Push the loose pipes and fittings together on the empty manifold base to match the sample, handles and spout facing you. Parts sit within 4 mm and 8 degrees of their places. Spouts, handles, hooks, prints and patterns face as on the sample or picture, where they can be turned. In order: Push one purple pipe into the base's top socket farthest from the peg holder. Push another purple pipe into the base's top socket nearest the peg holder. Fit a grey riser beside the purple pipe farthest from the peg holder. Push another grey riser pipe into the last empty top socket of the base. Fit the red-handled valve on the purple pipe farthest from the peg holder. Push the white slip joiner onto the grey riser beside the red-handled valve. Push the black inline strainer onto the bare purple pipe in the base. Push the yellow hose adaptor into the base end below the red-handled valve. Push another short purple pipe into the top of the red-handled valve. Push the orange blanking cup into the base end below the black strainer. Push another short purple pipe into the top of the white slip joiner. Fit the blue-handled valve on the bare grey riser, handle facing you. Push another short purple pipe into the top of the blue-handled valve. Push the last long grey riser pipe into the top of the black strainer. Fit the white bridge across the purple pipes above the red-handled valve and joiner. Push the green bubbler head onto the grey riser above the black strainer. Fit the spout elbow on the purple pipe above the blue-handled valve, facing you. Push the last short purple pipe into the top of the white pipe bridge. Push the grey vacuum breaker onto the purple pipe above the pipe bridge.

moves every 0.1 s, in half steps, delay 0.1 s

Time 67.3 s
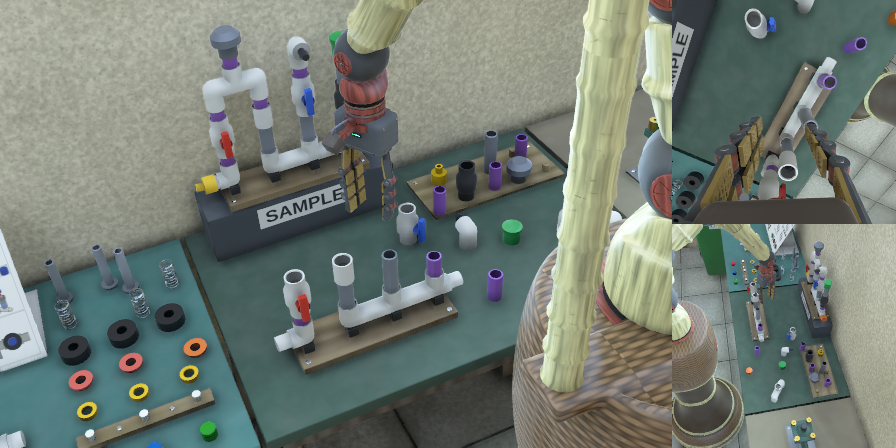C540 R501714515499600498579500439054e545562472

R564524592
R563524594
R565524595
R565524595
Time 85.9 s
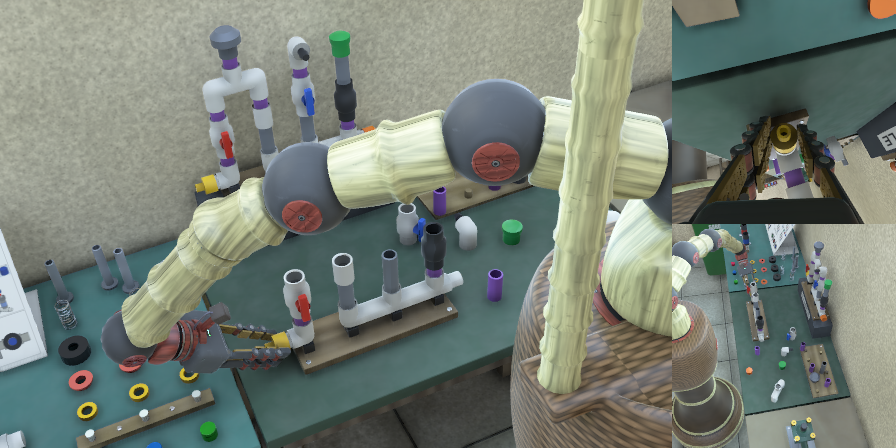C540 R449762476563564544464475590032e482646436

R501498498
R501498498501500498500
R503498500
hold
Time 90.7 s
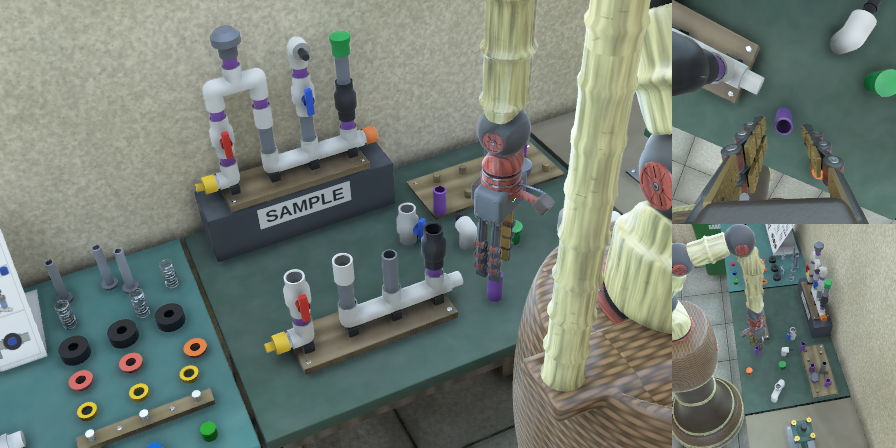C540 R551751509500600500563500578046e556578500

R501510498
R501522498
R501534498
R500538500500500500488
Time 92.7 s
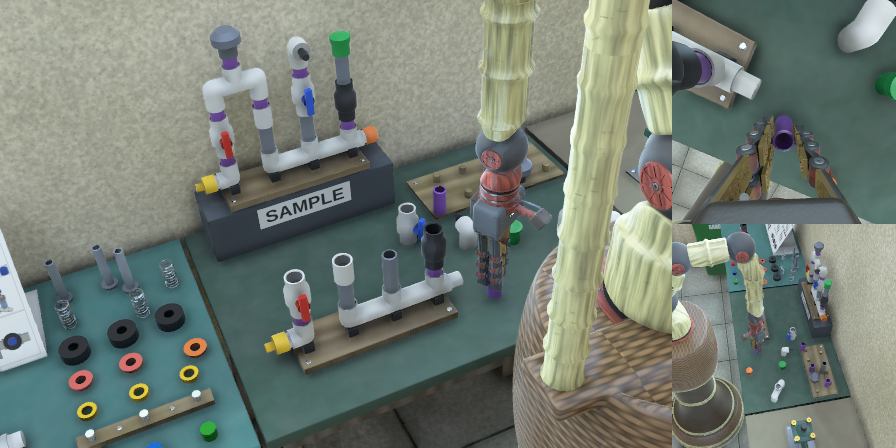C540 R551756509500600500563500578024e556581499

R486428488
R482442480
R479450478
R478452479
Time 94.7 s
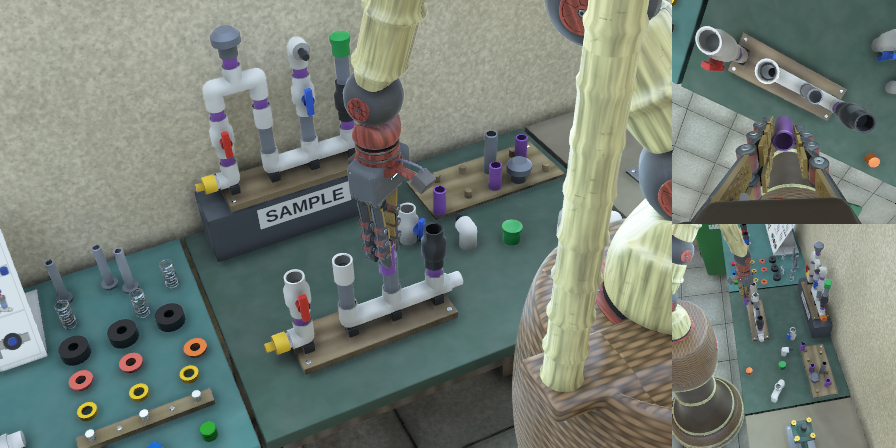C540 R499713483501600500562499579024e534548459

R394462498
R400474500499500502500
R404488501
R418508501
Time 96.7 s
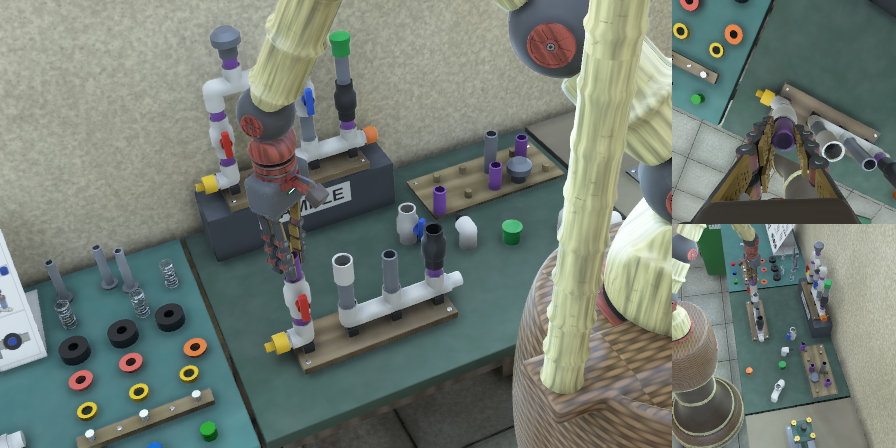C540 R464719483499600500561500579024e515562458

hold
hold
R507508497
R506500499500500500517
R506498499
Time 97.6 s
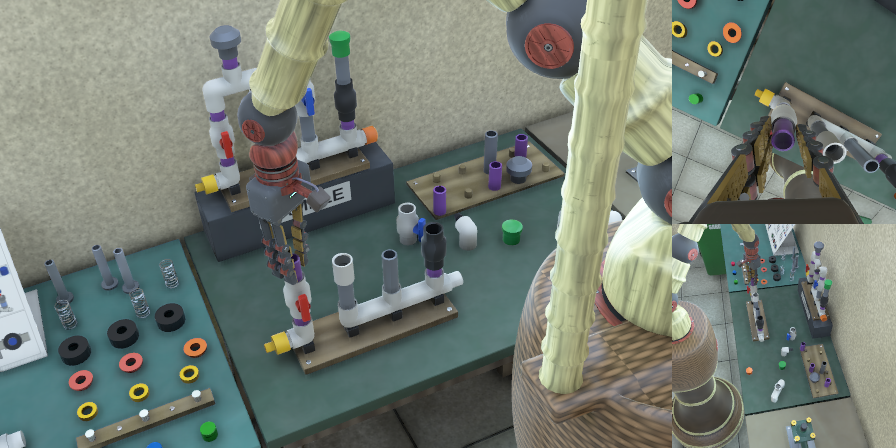C540 R464720483500600500561500579035e515562458

R501494498
R501480498
R503460500500500500513
R506442499500498497500
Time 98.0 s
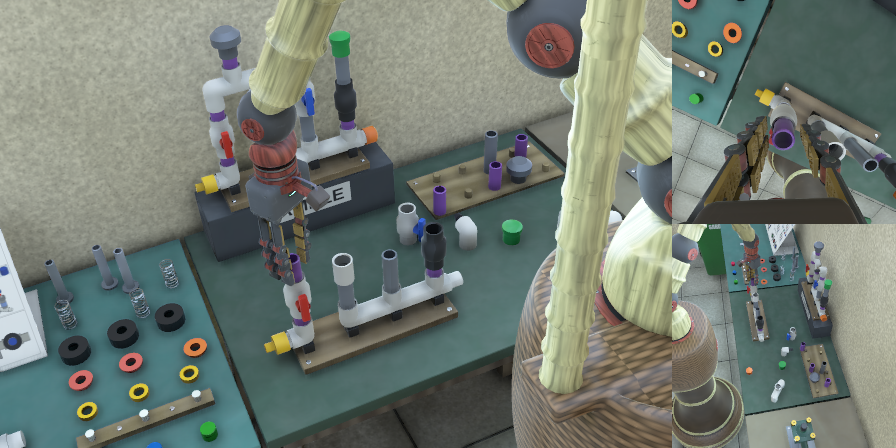C540 R464717483500600500561500579042e517560457

R516434499499496494500
R548446498498492489500
R586468497498490486500
R610500497497488483500
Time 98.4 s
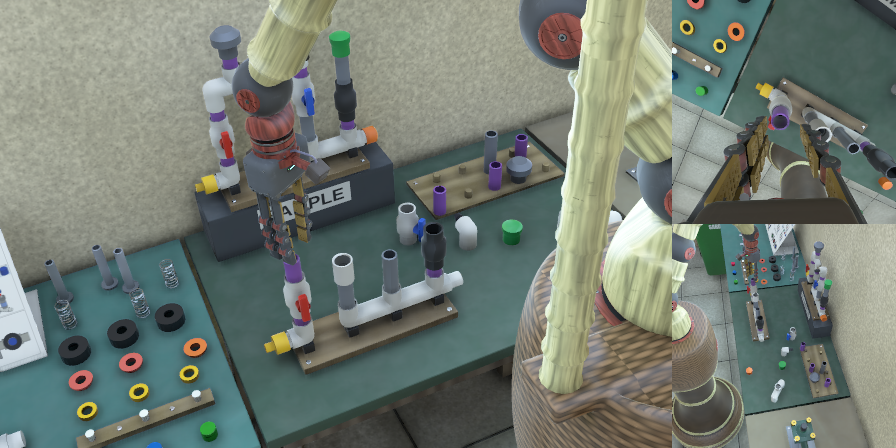C540 R470706482505600499558498581046e525553455

R614524498496488482500
R614540498497488480500
R612546498497488480500
R611548503496486482500
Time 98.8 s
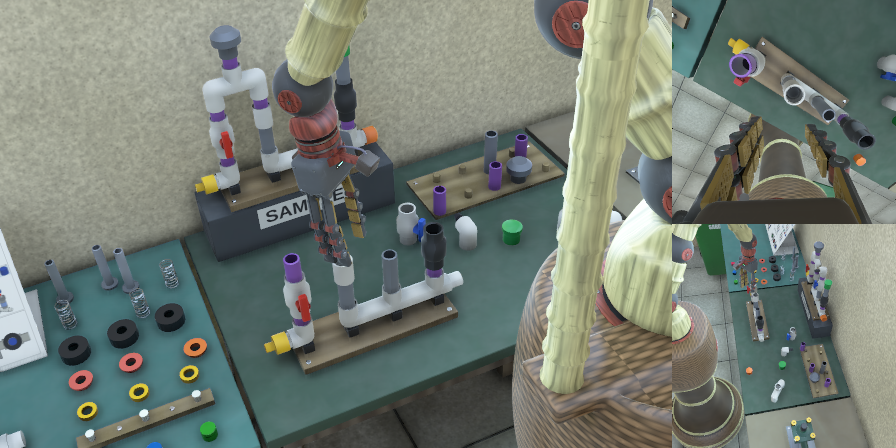C540 R490710482515599497552495586054e527552457

R609548509496486482500
R609548516496488482500
R607548522494488481500
R605548528493488483500
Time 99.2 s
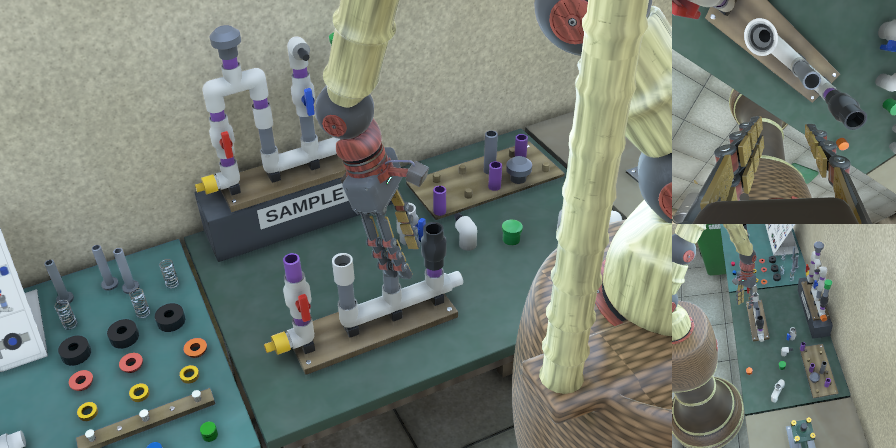C540 R514721484529596495542492591054e525559468

R601546535494488484500
R599546541496488482500
R597546547496488482500
R593548552494488484500
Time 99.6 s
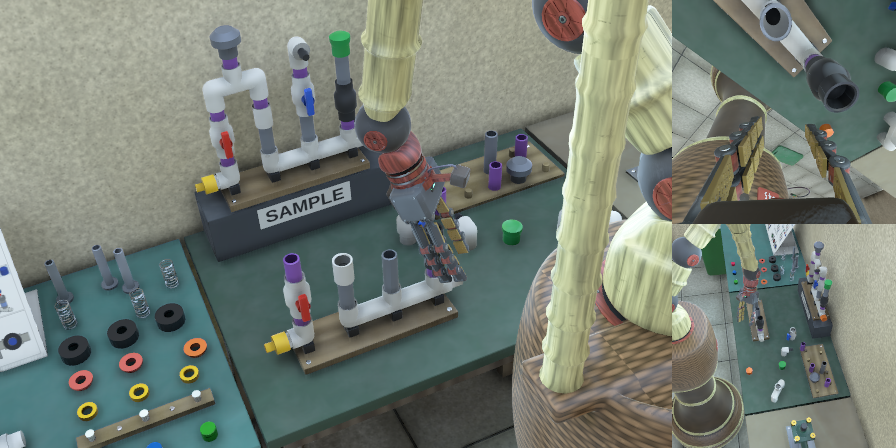C540 R532730490539592493534493594054e526565478

R592548550494488484500
R587548547494488484500
R583548542494490484500
R578552536494490484500
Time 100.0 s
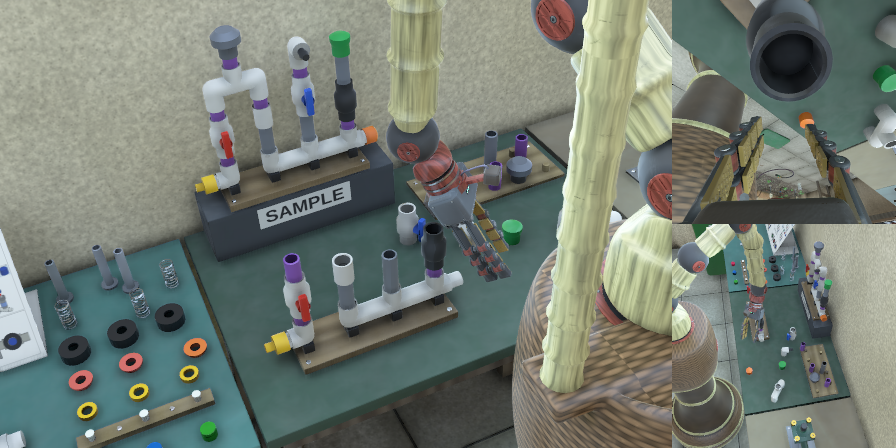C540 R553741501551586491525496597054e529580496

R575552529495490487500
R571554521495490487500
R566552515496492488500
R553550508495492489500
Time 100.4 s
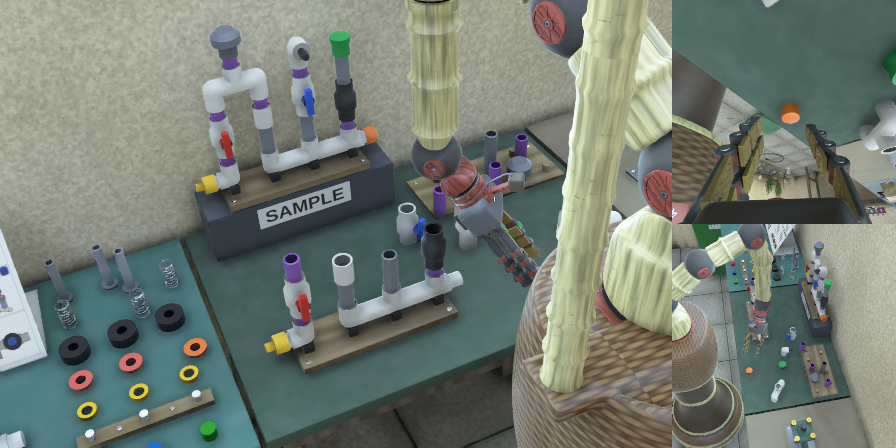C540 R568752506560580490518499598054e532595507

R542542503496494492500
R524526500499496494500
Re494512513
hold
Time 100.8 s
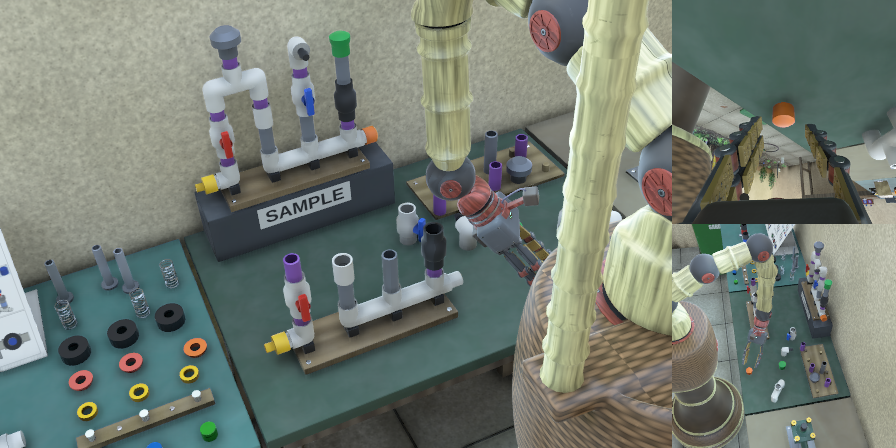C540 R575759506564576490515501599054e533602511

Re497498508
hold
hold
R508508499
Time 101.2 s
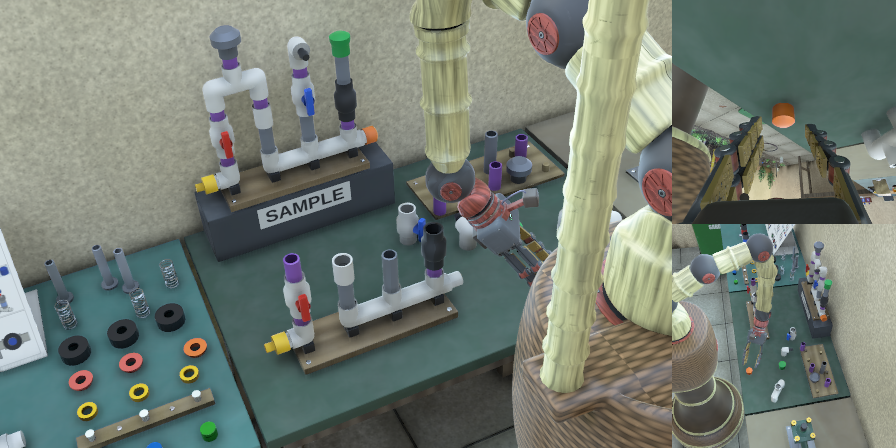C540 R575759506564576490515500599054e533602511

R515516496
R523526495
R525528496502500501487
R523526495
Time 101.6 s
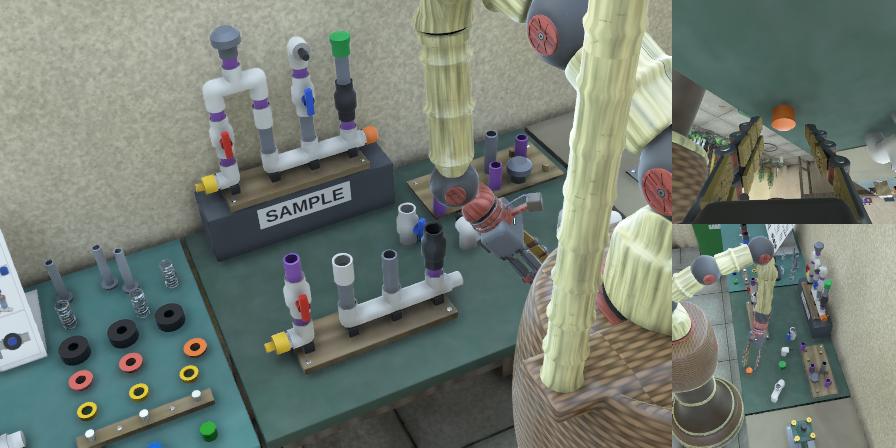C540 R577762506564576490515500599054e533605513

R518520496
R511512495
hold
hold
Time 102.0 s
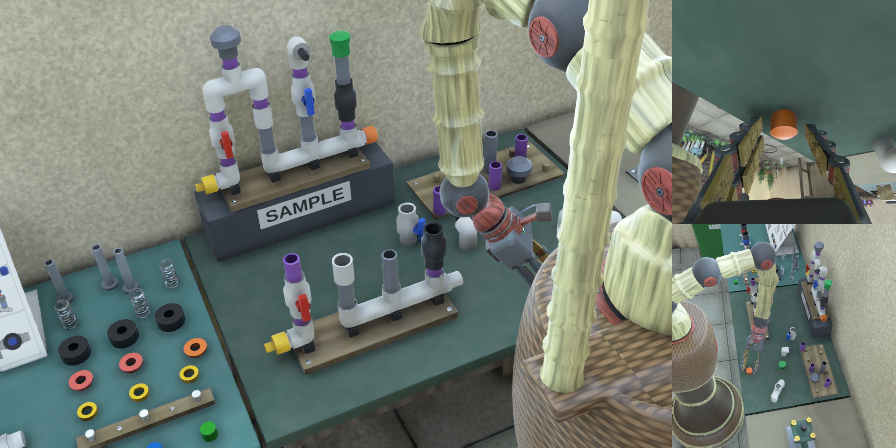C540 R581767505564576490515500599049e535610515

R502498501500500500460
R502498501500500500460
hold
R501500498
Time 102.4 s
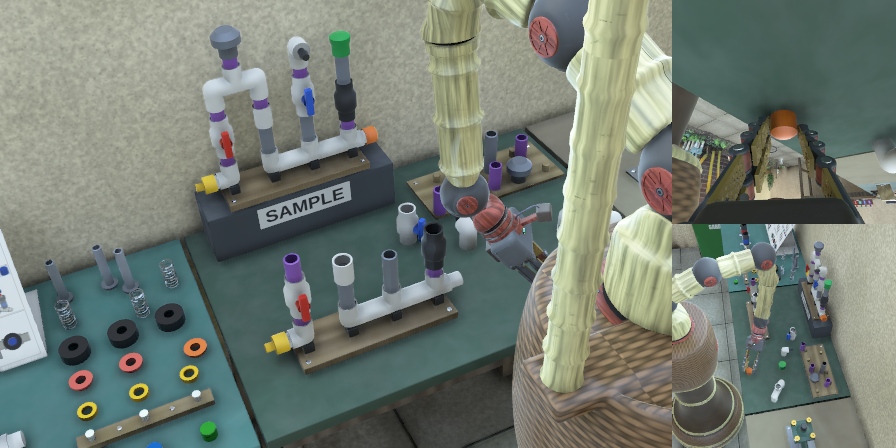C540 R581767505564576490515500599034e535610515

hold
hold
R503496500
R503482500
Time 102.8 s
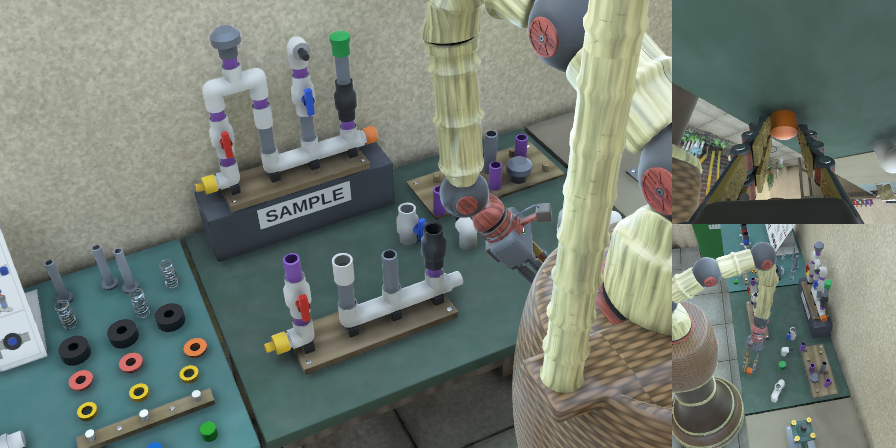C540 R581767505564576490515500599033e535610515

R503468500499500502500
R500460497496500509500
R498462499492500519500
R492468501488498528500
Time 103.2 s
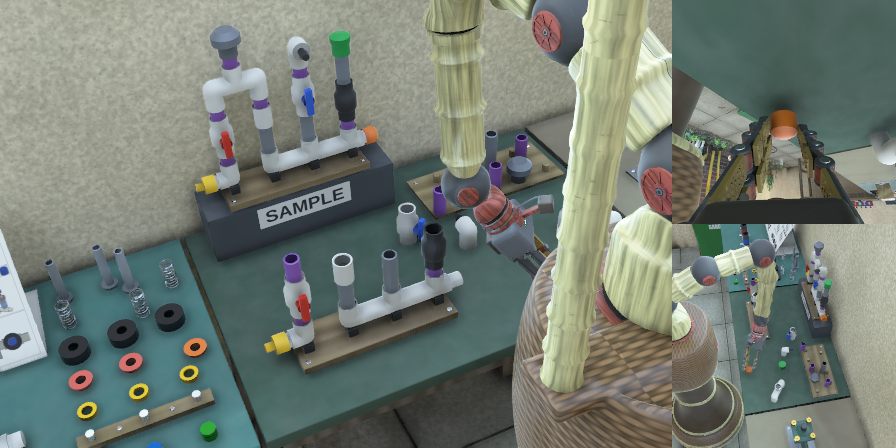C540 R581760505561579489515502599033e540600514

R484474506485496531500
R475482507485496536500
R471488509485498536500
R470496511486498537500
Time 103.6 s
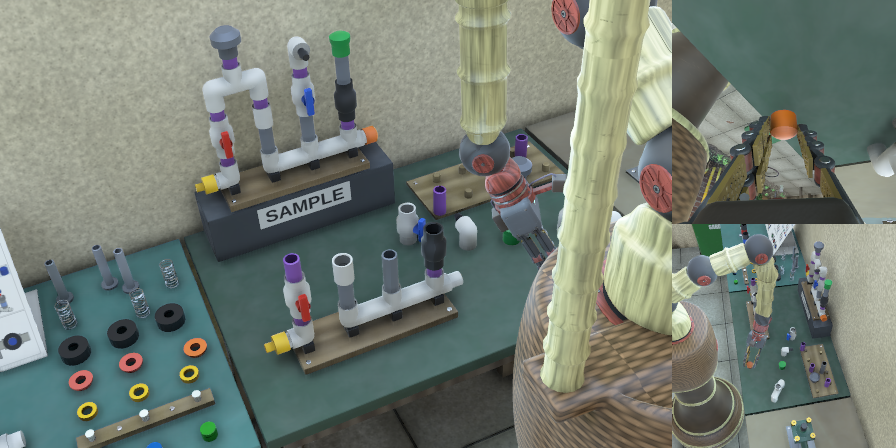C540 R577756507545588484511513599033e548591514

R469500512486496537500
R469502512485496538500
R469502512487496540500
R468504514489496539500
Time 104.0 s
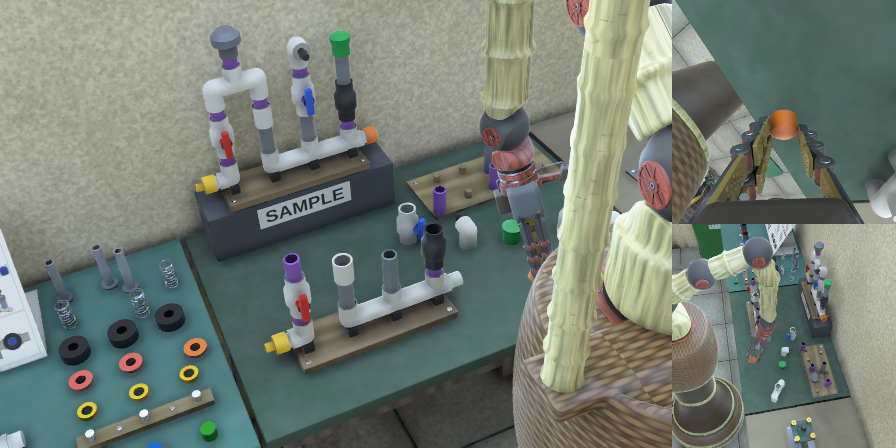C540 R570755510519595475503525597033e562586517

R467504511489496539500
R467506511488496538500
R467506511489496539500
R466506510491496540500
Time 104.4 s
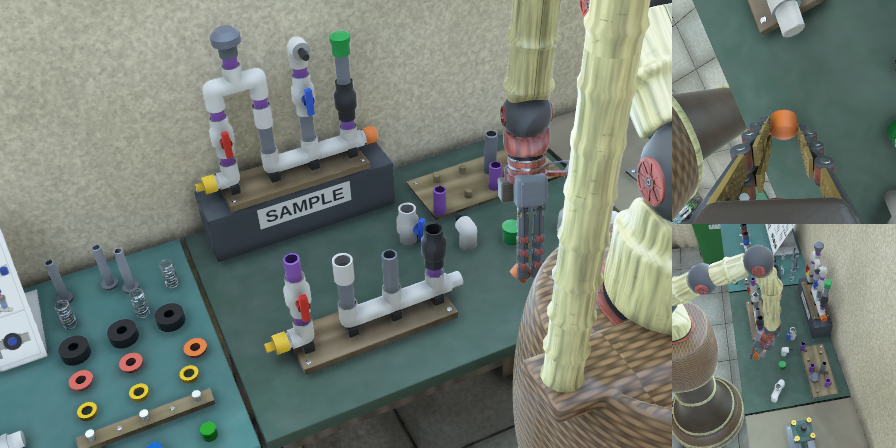C540 R564756513495595468492531595033e571588521

R466506510491496540500
R466508510491496540500
R466508510491498540500
R465508507493498541500
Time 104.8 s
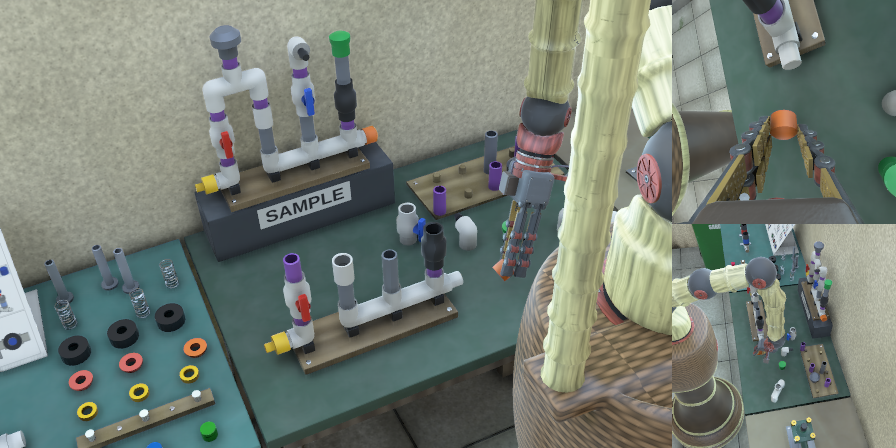C540 R557758515472588462480533592033e580595525

R465508505493498541500
R466510503493498541500
R467512501494498540500
R470514498494498540500
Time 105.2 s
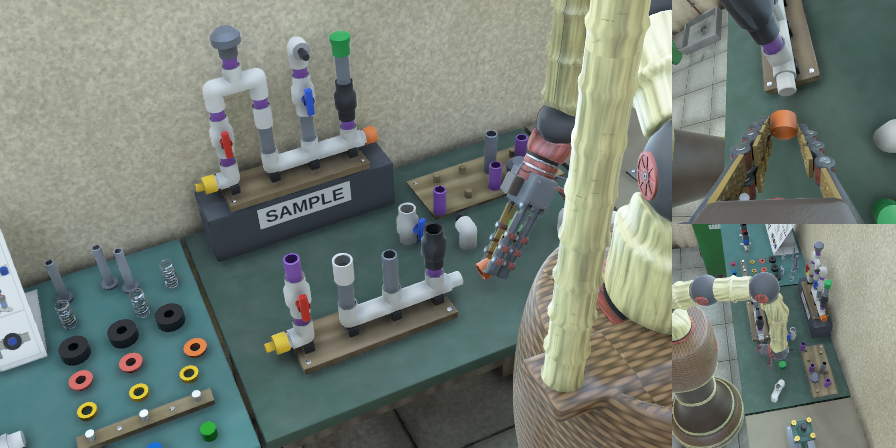C540 R550760517450576458470530590033e587606529

R472512495495500538500
R482508494497500525500
R491504496
hold
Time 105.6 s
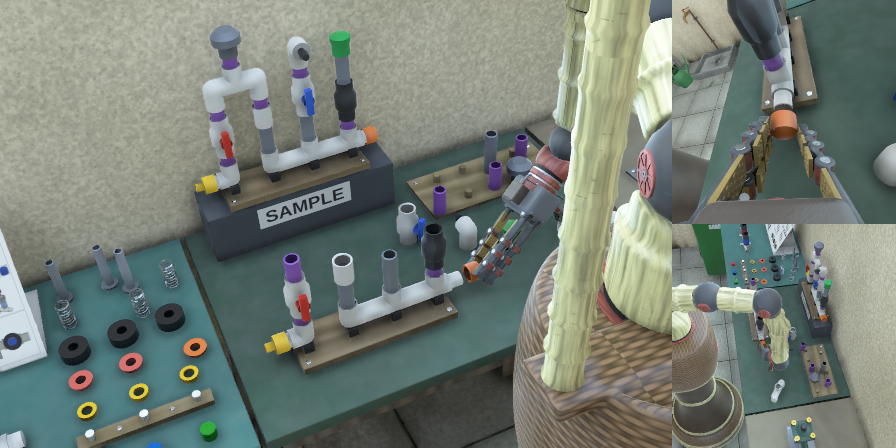C540 R546762517436563456463525589033e590615532

hold
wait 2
R500500497
R499500494
hold
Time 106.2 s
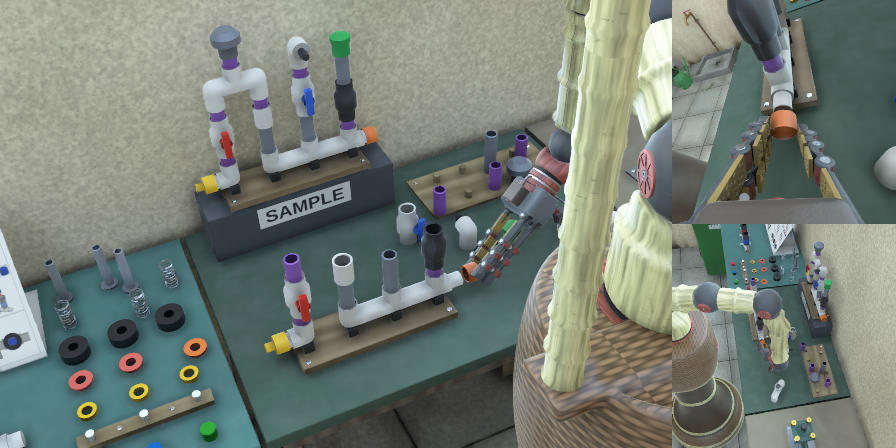C540 R546762517436563455463526589033e590615532

hold
hold
R492500494
R486500492
R481500489
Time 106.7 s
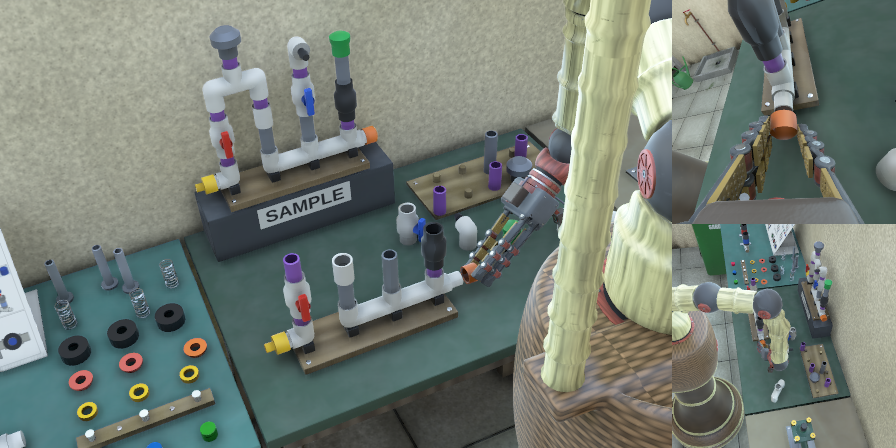C540 R545762516436563455463526589033e589616532

R480500491
R478502487
R475502487
R468502482
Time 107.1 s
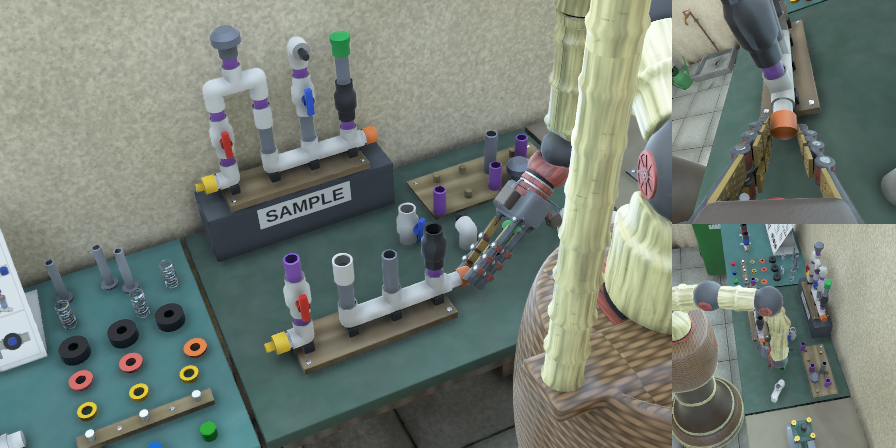C540 R542762515436563455463526589033e586615532

R467502481
R472502485
hold
hold
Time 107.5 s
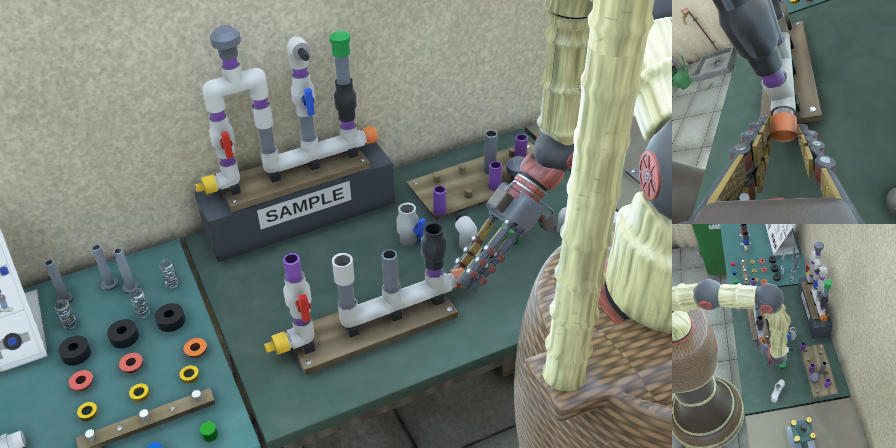C540 R538762513437563456463525589033e583615531

R493500495
R500500497499502502512
R500500497
R500500497
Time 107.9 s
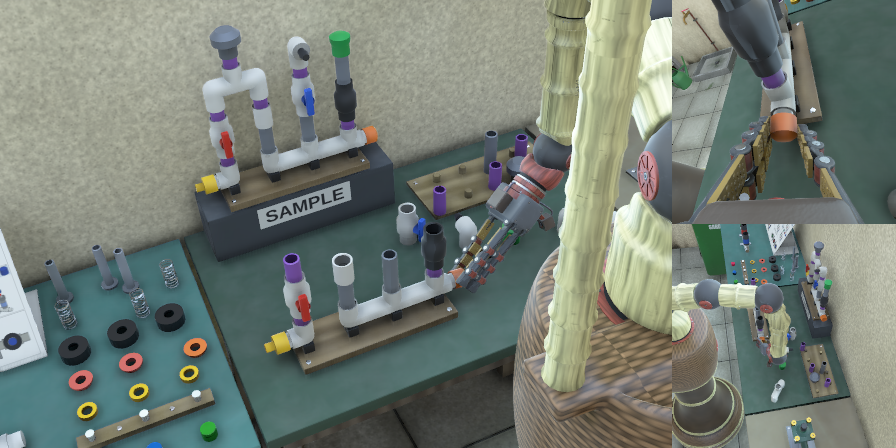C540 R538763513436563456463525589033e583615531

hold
hold
hold
hold
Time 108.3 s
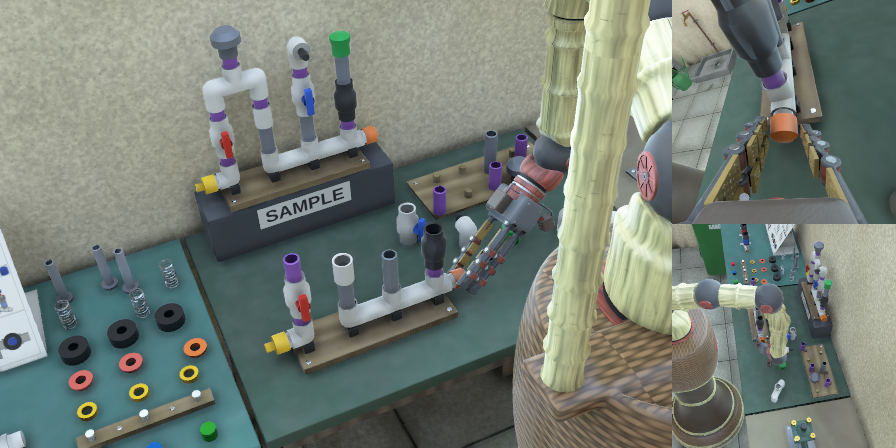C540 R538763513436563456463526589045e583616531

hold
R503500500
R515502503
R530506509
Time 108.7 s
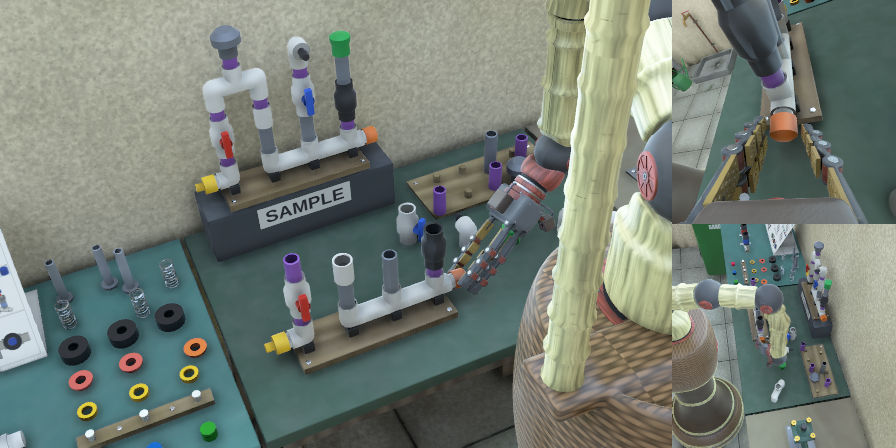C540 R539763514436563456463526589045e584616532

R537510517
R535510520
R521506515
hold
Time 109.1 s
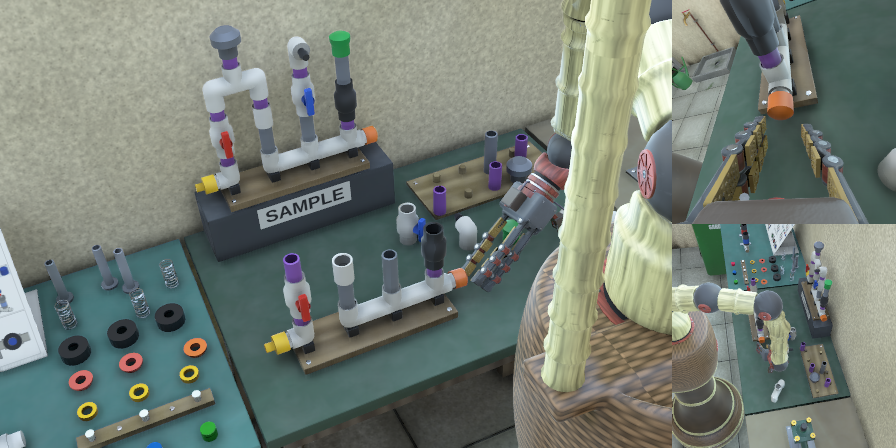C540 R546765517436562456463526589045e590618532

R501500498
R501498498501500498460
R501498498501500498460
R498498499500500500460
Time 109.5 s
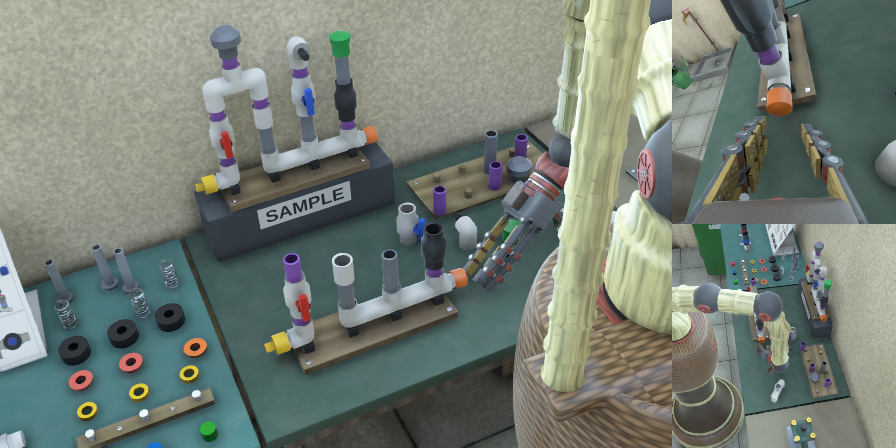C540 R546765517436563456464526590045e590618532

R500500497
hold
R501500498500500500460
R501498498500500500463
